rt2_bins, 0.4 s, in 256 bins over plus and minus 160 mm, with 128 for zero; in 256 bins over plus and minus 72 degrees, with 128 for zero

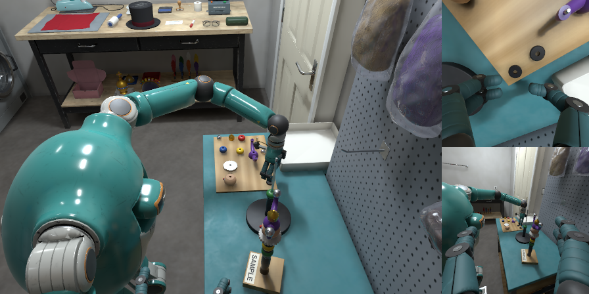R 266 -306 411, 32 95 -7, 94 -31 13, 126, tips 0 -75 146, 12 74 147, -12 74 147. L 559 276 61, 0 -1 -100, 59 81 0, 38, tips 0 28 129, 12 -27 130, -12 -27 130. Base. Camera 323 -564 934, 4 76 -65, 100 -6 -1

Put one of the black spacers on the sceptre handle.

0 128 128 128 128 128 128 0 128 128 128 128 128 128 128 128 128 127 129 115 128 128 128 177 128 128 128 128 128 128 128 128 128 128 128 128
